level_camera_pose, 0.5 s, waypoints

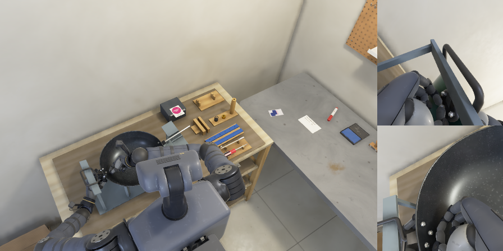R -350 1307 749, -72 54 -44, -10 54 84, 0, tips 17 40 106, 19 51 107, 6 45 63, -10 43 56, -22 42 51. L -370 1313 745, 79 -37 48, 52 0 -86, 0, tips 18 -36 106, 19 -54 107, 7 -44 68, -10 -41 60, -22 -41 55. Base. Camera 1478, 1 78 62, 100 -2 0
R412827437428554456490554584000t500500500i500500500m500500500r500500500l500500500 L407828436579463548552500414000t500500500i500500500m500500500r500500500l500500500 B500500500

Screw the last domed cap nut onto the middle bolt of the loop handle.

R410827437426552457507569572003t500494500i499511500m500500508r500498509l501498505 Lt500498499i500503499
